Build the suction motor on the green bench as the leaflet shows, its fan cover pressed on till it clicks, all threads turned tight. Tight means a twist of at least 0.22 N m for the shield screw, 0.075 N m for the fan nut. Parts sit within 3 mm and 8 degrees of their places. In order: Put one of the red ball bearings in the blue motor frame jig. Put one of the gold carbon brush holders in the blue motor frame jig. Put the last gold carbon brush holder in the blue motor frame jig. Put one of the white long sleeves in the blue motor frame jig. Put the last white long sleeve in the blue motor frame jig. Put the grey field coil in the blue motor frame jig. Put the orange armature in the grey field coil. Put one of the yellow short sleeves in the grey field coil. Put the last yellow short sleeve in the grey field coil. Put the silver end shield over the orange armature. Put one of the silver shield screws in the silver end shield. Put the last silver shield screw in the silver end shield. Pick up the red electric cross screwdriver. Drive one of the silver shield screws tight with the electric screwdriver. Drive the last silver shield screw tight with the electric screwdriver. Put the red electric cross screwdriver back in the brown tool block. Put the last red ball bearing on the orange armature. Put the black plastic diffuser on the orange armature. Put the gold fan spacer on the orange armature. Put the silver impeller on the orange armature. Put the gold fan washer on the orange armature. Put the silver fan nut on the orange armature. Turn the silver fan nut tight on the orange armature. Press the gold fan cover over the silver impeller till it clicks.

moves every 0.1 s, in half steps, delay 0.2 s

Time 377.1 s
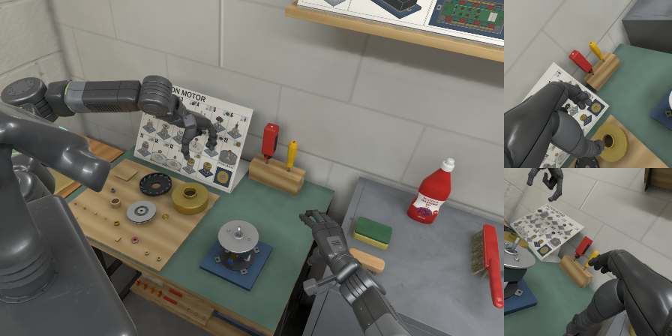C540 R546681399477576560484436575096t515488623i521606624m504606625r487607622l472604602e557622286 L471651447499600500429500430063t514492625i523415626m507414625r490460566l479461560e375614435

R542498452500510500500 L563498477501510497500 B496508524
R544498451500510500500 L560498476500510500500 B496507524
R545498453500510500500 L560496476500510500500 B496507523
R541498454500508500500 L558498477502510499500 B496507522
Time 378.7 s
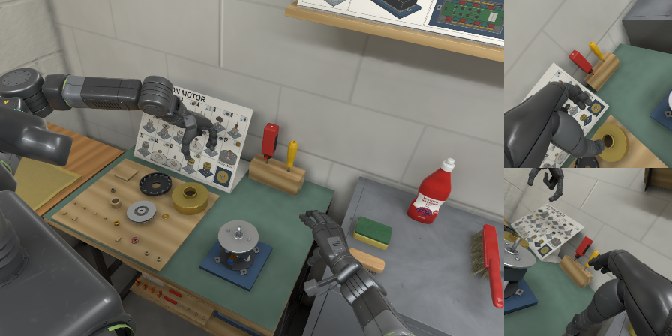C540 R546681399477576560483436575096t515488623i521606624m504606625r487607622l472604602e555619288 L471650447500600500429500430063t514492625i523415626m507414625r490460566l479461560e375608435

R502500495500502500500 L505500497
hold
hold
R499496498
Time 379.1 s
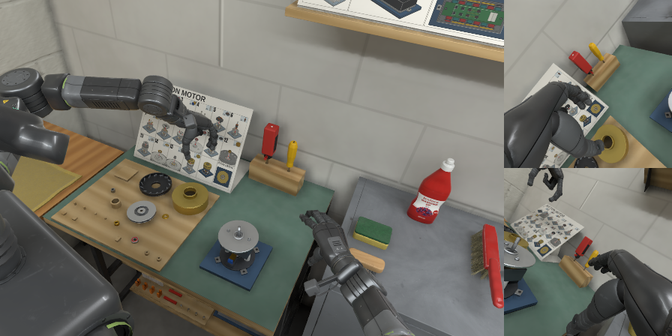C540 R547681399477576560484436575096t515488623i521606624m504606625r487607622l472604602e555619288 L472650447500600500429500430063t514492625i523415626m507414625r490460566l479461560e375608435

hold
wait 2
Li500499500m500501500
Lt500505500i498493500m499513496
Lt500512500i495486500m498533479
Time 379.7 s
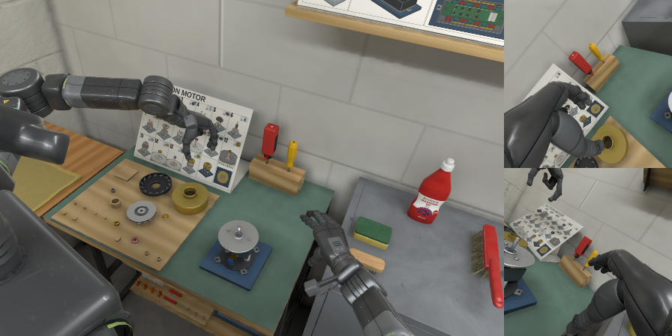C540 R547681399477576560484436575096t515488623i521606624m504606625r487607622l472604602e555619288 L472650447500600500429500430063t514492625i523415626m507414625r490460566l479461560e375608435

Lt501517499i494483499m499538461
Lt501515498i494487498m501526457
Lm501510471
Lt500504499
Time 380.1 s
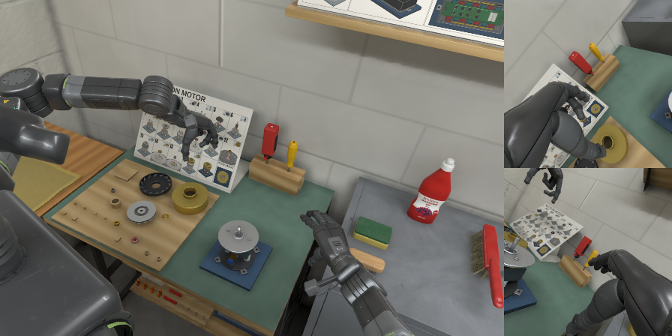C540 R547681399477576560484436575096t515488623i521606624m504606625r487607622l472604602e555619288 L472650447500600500429500430065t514503625i519401626m505446605r490460566l479461560e375608435

Lm500501496
hold
Lt500493502i500502501
L490504494t500487502i500507502
L480514488500502500500t500485500i499511501
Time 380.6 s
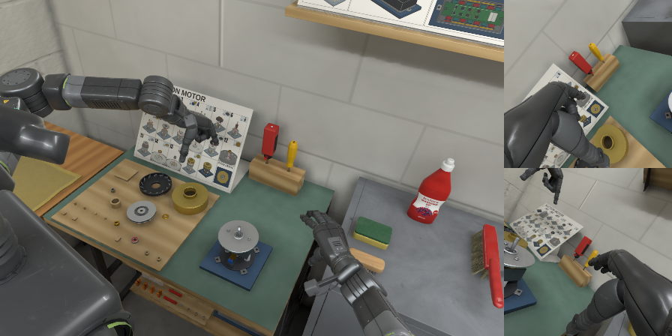C540 R547681399477576560484436575096t515488623i521606624m504606625r487607622l472604602e555619288 L472650447500600500429500430072t515512623i515395624m506457575r490460566l479461560e375608435

L460530477500504500500t500489497i500512501
L442544466500506500500t500491492i500511495
L428556457500508500500t500489485i500511488
L421562452500508500500t501490486i501512483
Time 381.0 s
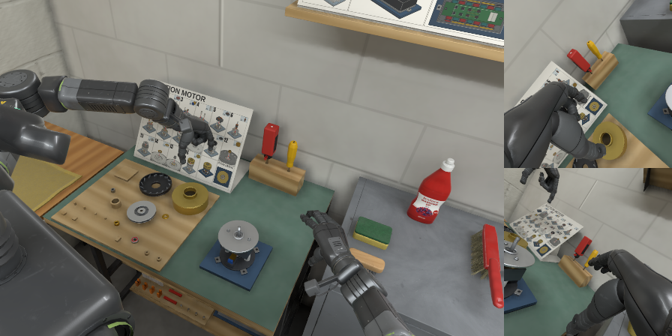C540 R547681399477576560484436575096t515488623i521606624m504606625r487607622l472604602e555619288 L468653445500600500428500431050t515497624i515406626m506457575r490460566l479461560e371610435

L416566451500508500500t501490490i501510487
L416568451498510501500i501510493
L418566451498510501500t501493498i500503498e419522465
L417568450498510501500i501504500e422520458
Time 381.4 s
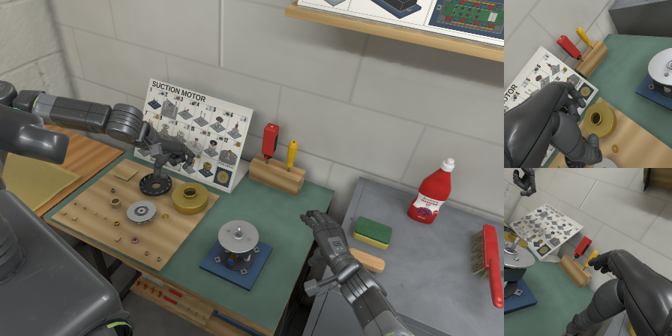C540 R547681399477576560484436575096t515488623i521606624m504606625r487607622l472604602e555619288 L453666436501600501425501434030t516484608i516422609m506457575r490460566l479461560e355616431

L420568450500508500500t500497499i501504499m500500499l500500499e420518455
L422574454500508500500t499502500i500501500l500501500
L432582460500508500500t500501500i500501500
L443592467500506500500t501492498i501510497m500500498r500499498l500500499
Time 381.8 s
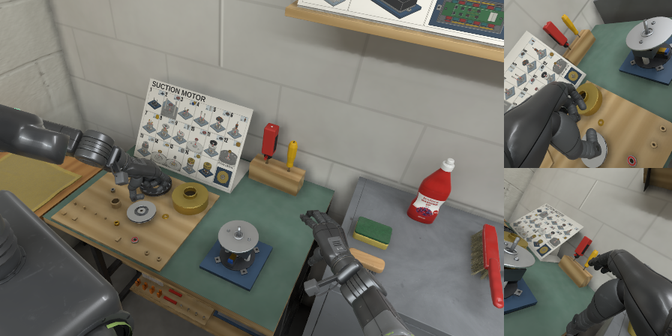C540 R547681399477576560484436575096t515488623i521606624m504606625r487607622l472604602e555619288 L437679427500600500420500439020t517477606i517428608m506457575r490460566l479461560e339621423

L462594477500504500500t501499500i500501500m501500500r500499500l500499500
L479592487t500500501m500500501
L492570493t500503501r500500501l500500501
L496546497
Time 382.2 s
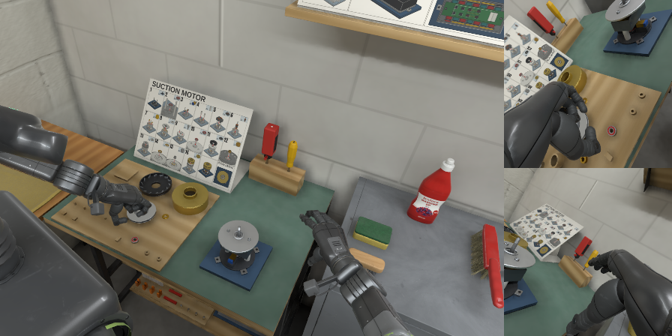C540 R546681399477576560484436575096t515488623i521606624m504606625r487607622l472604602e555619288 L426697420501600500418501443013t517474605i518435606m506457573r490460565l479461559e330625416

L500520500
hold
hold
L499498498
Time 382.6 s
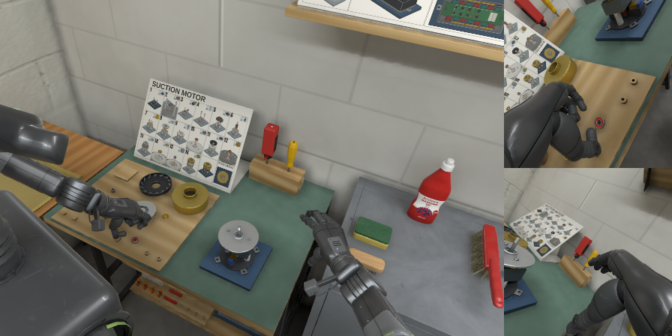C540 R547681399477576560484436575096t515488623i521606624m504606625r487607622l472604602e555619288 L424708419500600500418500443018t517477607i517430607m506457575r490459566l479461560e332628418

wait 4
L498500501
hold
hold
hold
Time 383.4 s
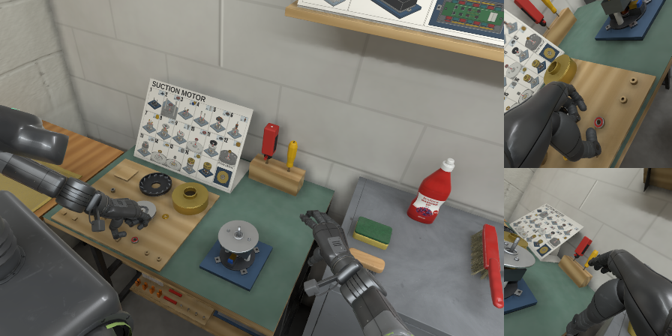C540 R547681399477576560484436575096t515488623i521606624m504606625r487607622l472604602e555619288 L424708419500600500418500443019t517477607i517430607m506457575r490459566l479461560e332628418

L502508499
L504518498
L504532498
L504540498
L501536497
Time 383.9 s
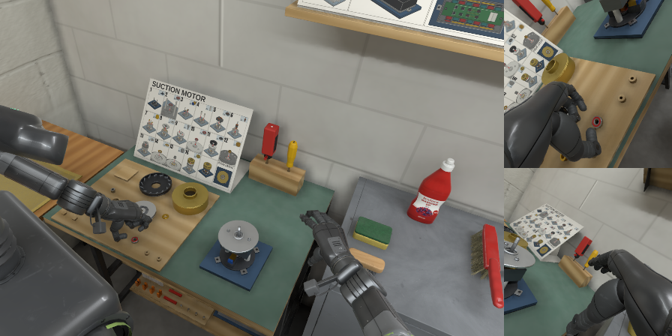C540 R547681399477576560484436575096t515488623i521606624m504606625r487607622l472604602e555619288 L425711419500600500418501443019t517477607i517430607m506457575r490459566l479461560e333629418

L499526498
L500514500500500500500
hold
hold
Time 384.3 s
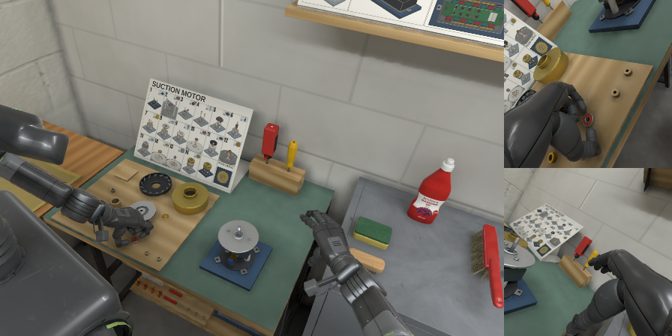C540 R547681399477576560484436575096t515488623i521606624m504606625r487607622l472604602e555619288 L425718419500600500418500443019t517477606i517430607m506457575r490459566l479461560e336632419

Li500499501
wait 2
Lt500495500i500504501
hold
Li500504501
Li501504500
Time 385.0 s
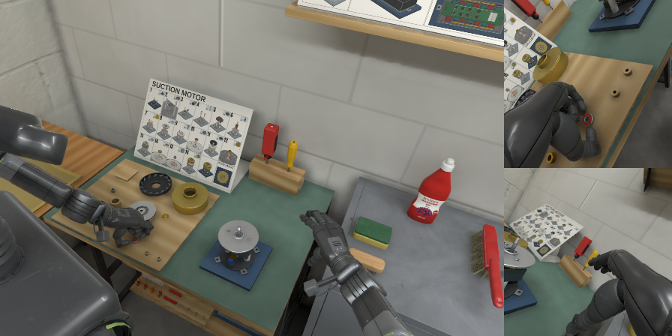C540 R547681399477576560484436575096t515488623i521606624m504606625r487607622l472604602e555619288 L425718419501600500418500443016t517475606i517431607m506457575r490459566l479461560e336633420

Lt501499500i501504500
Lt500498500i500504500
Lt501497501i500504501
Li500504501
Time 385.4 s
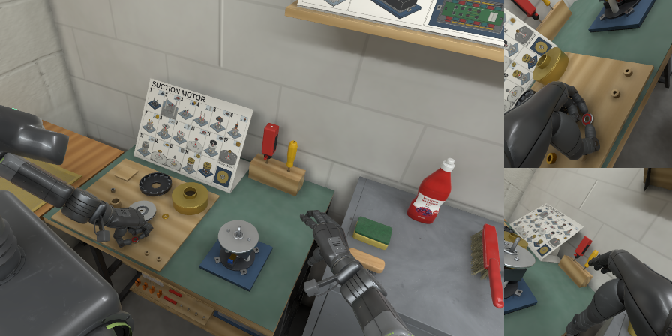C540 R547681399477576560484436575096t515488623i521606624m504606625r487607622l472604602e555619288 L425718419501600500418500443010t517471606i518436607m506457574r490459566l479461560e336633420

Lt501500500i500501500
Lt500498498i500502498m500500497r500500498l500500498
Lt500497498i500503498r500500497l501500497
Lt501496499i501504499m500500497
Lm500500497r500500497l501499497
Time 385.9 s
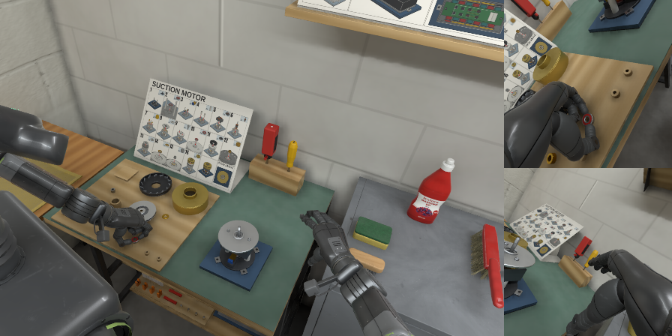C540 R547681399477576560484436575096t515488623i521606624m504606625r487607622l472604602e555619288 L425718419500600500418500443008t517470606i518437607m506457574r490459566l478461560e336633420

Lm500500497r500500497
Lt500496499i500505499m500500497l500500498
Lm500500497r500500497l500500498
hold
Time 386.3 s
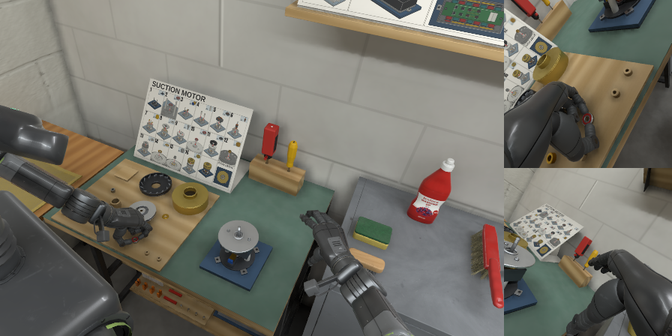C540 R547681399477576560484436575096t515488623i521606624m504606625r487607622l472604602e555619288 L425718419500600500418500443007t518469606i518438607m506457569r491459562l479460556e336633420

Lm500500497r499500497l500499498
L497496499
L497490499m501500497r500499498l500499498e501490502
L498486501
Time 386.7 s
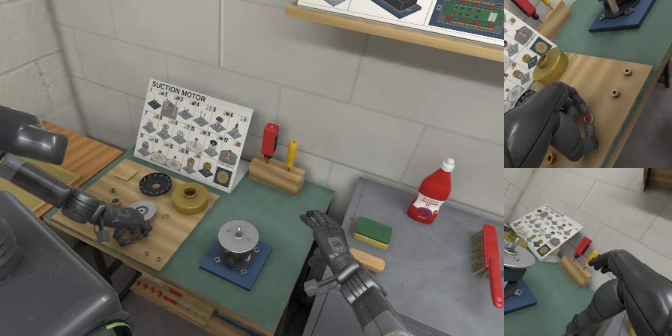C540 R547681399477576560484436575096t515488623i521606624m504606625r487607622l472604602e555619288 L425718419501600500418500443007t517469606i518438607m506457566r490460559l479460554e336633420

L500484500m500499498
Lr499499499l500499499
hold
L500496500
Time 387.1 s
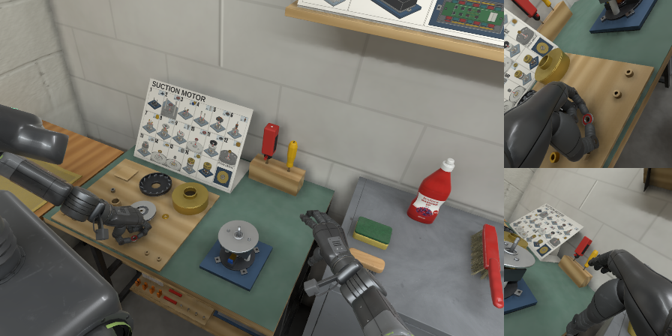C540 R547681399477576560484436575096t515488623i521606624m504606625r487607622l472604602e555619288 L425716419500600500418500443007t517469607i518438608m507456563r490459557l478459552e336631420

hold
hold
hold
L502488499
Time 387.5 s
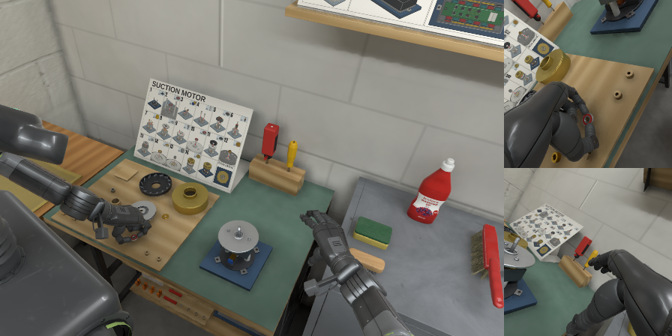C540 R547681399477576560484436575096t515488623i521606624m504606625r487607622l472604602e555619288 L425715419500600500418500443008t517469607i518438608m506456563r490458556l478458551e335631420

L508476498
L531462494500504500500
L557458491500506500500
L583454489500508500500
L595454486500510500500
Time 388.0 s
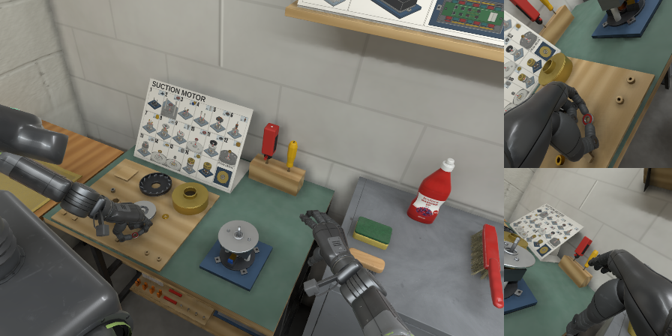C540 R546681399477576560484436575096t515488623i521606624m504606625r487607622l472604602e555619288 L427711419500600500417500444008t517469607i518438608m506456563r490458556l478458551e336630420

L600452486500510500500e597496547
L601452485500510500500
L602450487500510500500
L601452485500510500500
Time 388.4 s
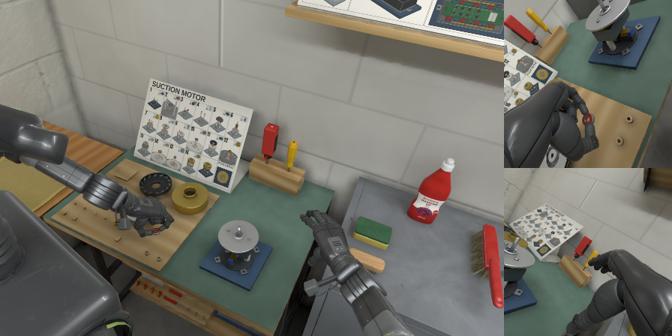C540 R547681399477576560484436575096t515488623i521606624m504606625r487607622l472604602e555619288 L445702417500600500414500449008t517469607i518438608m506456563r490458556l478458551e352631429

L599452484500510500500
L599452484502510499500e602476515
L600450486502510499500
L600452486502510499500
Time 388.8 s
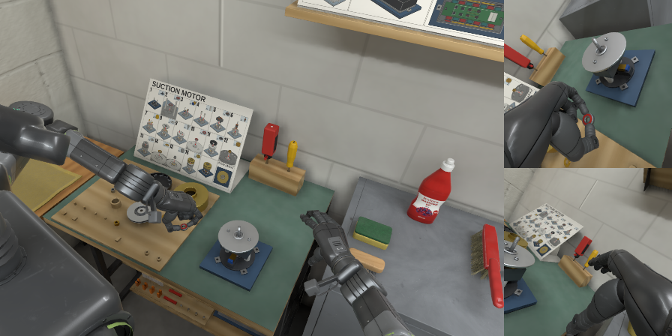C540 R547681399477576560484436575096t515488623i521606624m504606625r487607622l472604602e555619288 L466693414500600500411499455008t517469607i518438608m506456563r490458556l478458551e373629435

L599452484499510498500
L597452485499510498500
L587464488499508498500e582478487
L574478489502508499500
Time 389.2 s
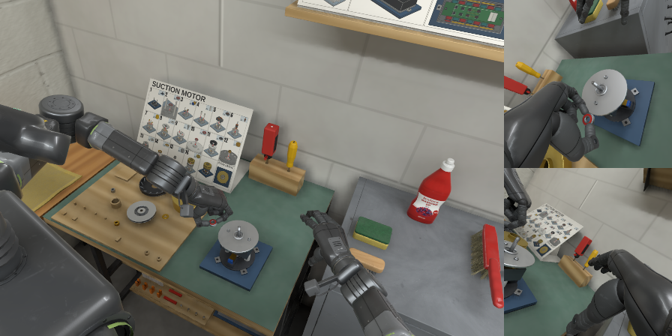C540 R547681399477576560484436575096t515488623i521606624m504606625r487607622l472604602e555619288 L486684411500600500408500462008t517469607i518438608m506456563r490458556l478458551e392624436

L542500493
L514514497
L496516502499500498500
hold
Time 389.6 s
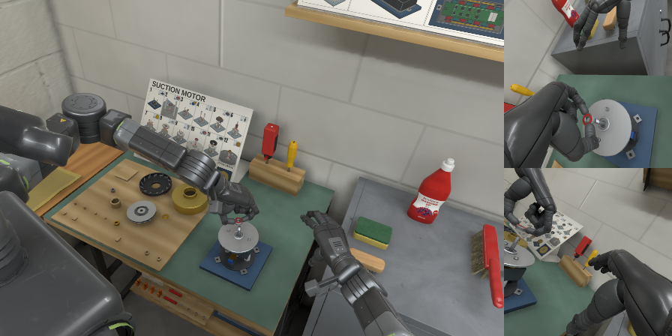C540 R547681399477576560484436575096t515488623i521606624m504606625r487607622l472604602e555620288 L502680409499600500406500466008t517469607i518438608m506456563r490458556l478458551e406621433

hold
hold
L499498498
hold
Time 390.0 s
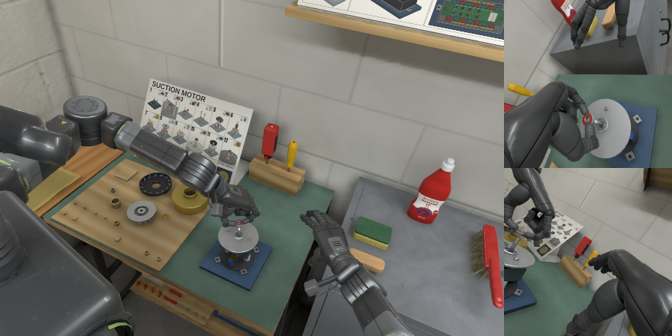C540 R547681399477576560484436575096t515488623i521606624m504606625r487607622l472604602e555620288 L501682409500600500406500467008t517469607i518438608m506456563r490458556l478458551e406622433

hold
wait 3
L496496500
hold
hold
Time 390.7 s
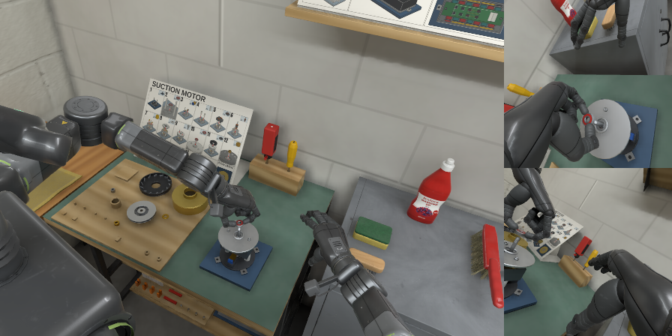C540 R547681399477576560484436575096t515488623i521606624m504606625r487607622l472604602e555620288 L502682409500600500406500467008t517469607i518438608m506456563r490458556l478458551e406622433

L496498500
hold
hold
L500502500499500503500
L500506500499500507500
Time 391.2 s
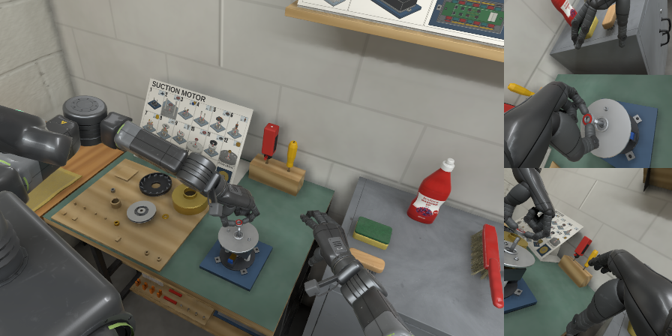C540 R547681399477576560484436575096t515488623i521606624m504606625r487607622l472604602e555620288 L501682409500600500406500466008t517469607i518438608m506456563r490458556l478458551e406622433

hold
L498500501499500503500
hold
hold
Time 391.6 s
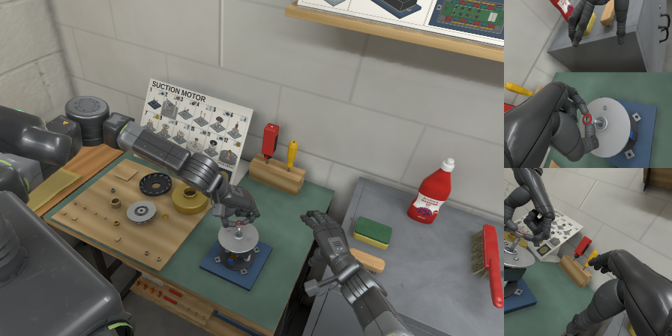C540 R547681399477576560484436575096t515488623i521606624m504606625r487607622l472604602e555620288 L501683409497600500406497466008t517469607i518438608m506456563r490458556l478458551e407622433

hold
hold
L497502499498500501500
L499506498496500500500
L499510498
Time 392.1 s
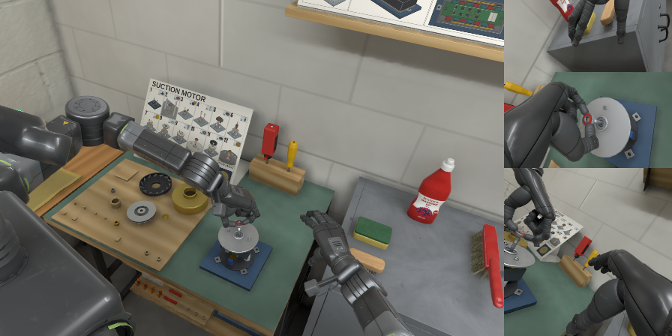C540 R547681399477576560484436575096t515488623i521606624m504606625r487607622l472604602e555620288 L501683410497600499406496466008t517469607i518438608m506456563r490458556l478458551e407622433

L498508501
L496504500
L497500499
L497500499
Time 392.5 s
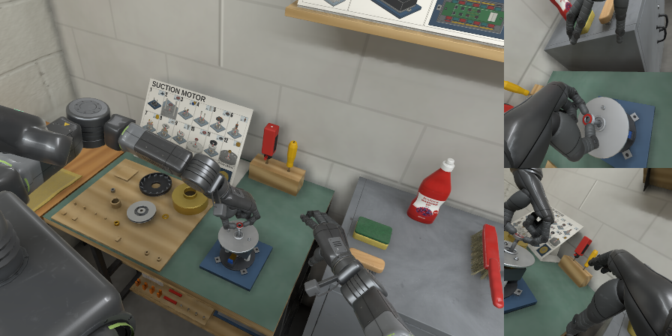C540 R547681399477576560484436575096t515488623i521606624m504606625r487607622l472604602e555620288 L502685409496600497406495466008t517469607i518438608m506456563r490458556l478458551e407623433

hold
hold
hold
L497504499
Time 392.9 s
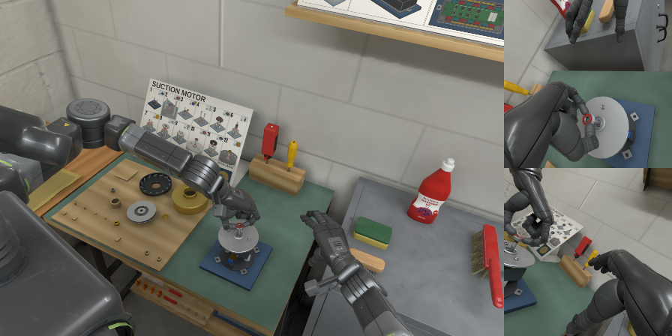C540 R547681399477576560484436575096t515488623i521606624m504606625r487607622l472604602e555620288 L502685409496600497406496466008t517469607i518438608m506456563r490458556l478458551e407624433

L497512499
L497522499
L497528499
L497526499
L497518499
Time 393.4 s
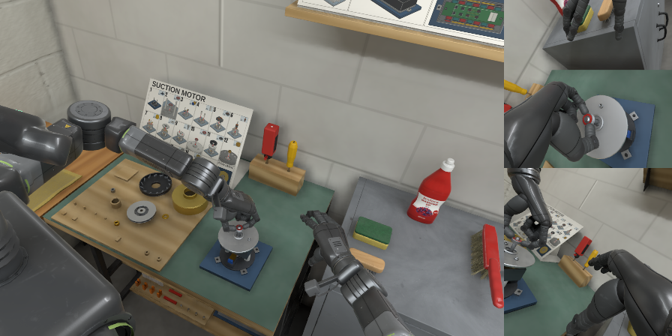C540 R547681399477576560484436575096t515488623i521606624m504606625r487607622l472604602e555620288 L502688409496600497406495467008t517469607i518438608m506456563r490458556l478458551e407625433

L497508499502500499500
hold
hold
hold
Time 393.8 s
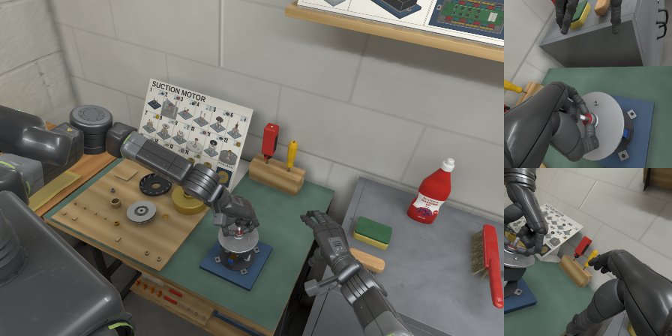C540 R547681399477576560484436575096t515488623i521606624m504606625r487607622l472604602e555620288 L502692409496600497406496467008t517469607i518438608m506456563r490458556l478458551e408628432

Lt500498499i501502499r500499500
Lt500501500i500501500r500500499
Li500499500r500501500
Lt500502500i499498500r500501500
Lt500503500i500497500
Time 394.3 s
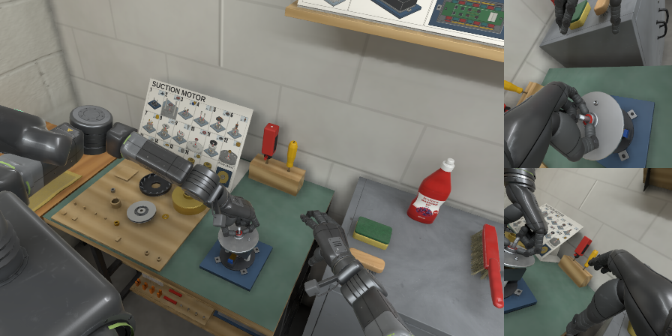C540 R547681399477576560484436575096t515488623i521606624m504606625r487607622l472604602e555620288 L502692409497600498406496467008t517470607i518438608m506456563r490458556l478458551e408628432

Lt500503500i500496500m500500501r500500501l500500501
Lt500503500i500495500m500501505r500500503l500501501
Lm500502507r500501503l501502505
Lm500501507r500501506l500501503
